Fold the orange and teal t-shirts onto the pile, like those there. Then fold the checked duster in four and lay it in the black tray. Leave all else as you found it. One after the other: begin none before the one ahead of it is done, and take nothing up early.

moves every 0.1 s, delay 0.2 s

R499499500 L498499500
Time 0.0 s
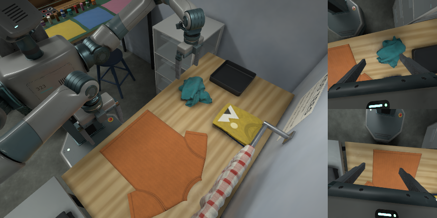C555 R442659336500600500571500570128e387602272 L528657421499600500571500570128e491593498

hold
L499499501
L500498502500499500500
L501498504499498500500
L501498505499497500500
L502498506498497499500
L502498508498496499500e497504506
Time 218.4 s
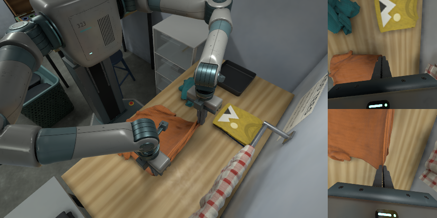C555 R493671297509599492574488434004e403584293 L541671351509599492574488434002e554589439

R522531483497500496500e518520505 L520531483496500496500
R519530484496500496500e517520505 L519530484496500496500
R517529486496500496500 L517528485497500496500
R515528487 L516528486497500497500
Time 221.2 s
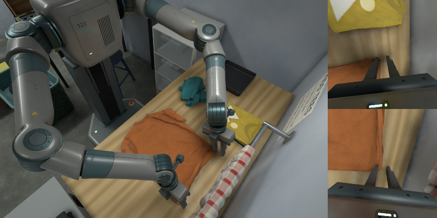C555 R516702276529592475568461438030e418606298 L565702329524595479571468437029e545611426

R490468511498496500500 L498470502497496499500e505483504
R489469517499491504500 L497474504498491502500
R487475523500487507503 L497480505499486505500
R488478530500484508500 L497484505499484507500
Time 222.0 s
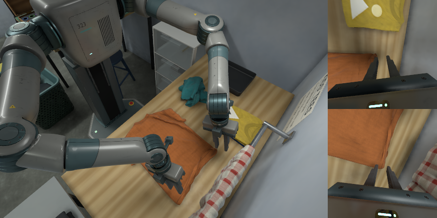C555 R511686288530593477582463457033e411594294 L564688331525595480584468456032e547604428

R489485562500479511500e520481509 L495490508498479508500
R490488564500479511500 L494493509498479509500
R491491564500479511500 L494495508499479508500e498499497
R492495562500478510500 L494497508499478508500e498500498
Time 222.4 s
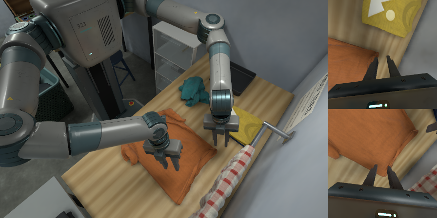C555 R507680308523596483594473479038e414587296 L563684333521596484595476478032e547603428

R493497559500478509503 L494497506499478507500e497500495
R494499557500477507500 L493498506499477506500
R496500556500478506500 L493499506499478505500
R497501555500478505500 L494500506499478504500
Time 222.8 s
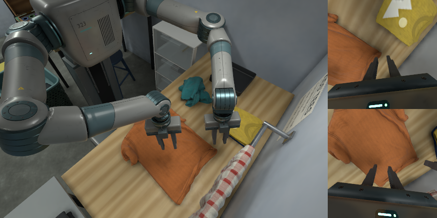C555 R505678329516598487599484504041e422583300 L561683335515598487599485505032e548602428

R498501553501479505500 L494500505499479504500
R499502551501480504500 L494500504500480504500
R499503549501481504500 L494500504500481504500
R500504547500481504500 L494500503499482504500
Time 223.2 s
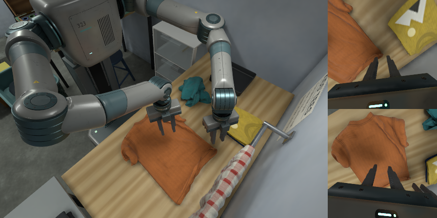C555 R504679348513599491595490530041e432582305 L559684337513599490595490530032e547603428

R501504544500482504500 L495500504499483504500
R501505542500483503500 L495500504499484503500
R502506540500485503500 L495501503500485503500e497500497
R502506537501486503500e524505521 L495502502500486503500
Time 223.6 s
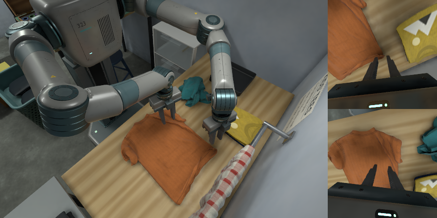C555 R505681364510599494586495551041e441583311 L557684338511599492586495550032e547604428

R502506535501487503500 L496501502500486503500
R502506533501488503500 L496501502500487502500
R502508532500488502500 L496502502499488502500
R503508531500488502500 L495502502499489502500
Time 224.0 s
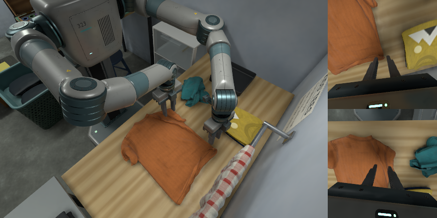C555 R506683376507600496576498564041e450584318 L556685338508599494576498565032e547604427

R502506525500490502500 L496501502499491502500
R501503515
hold
hold
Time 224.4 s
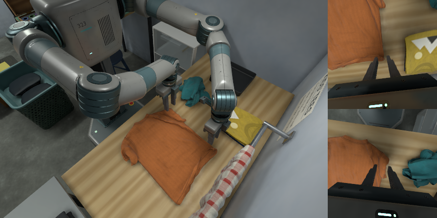C555 R507686386504600496567500574041e457587325 L555686339507600494568500574032e547605428

hold
hold
hold
R499499499
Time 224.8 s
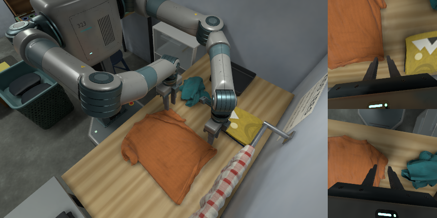C555 R507686387504600496567500575041e457587326 L555686339507600494567500574032e547605428

hold
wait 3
R499507502500502501500 L496509501501501500500
R500515503499503502503 L494519501502502501500
R500524505499505504500 L490531501503504502500
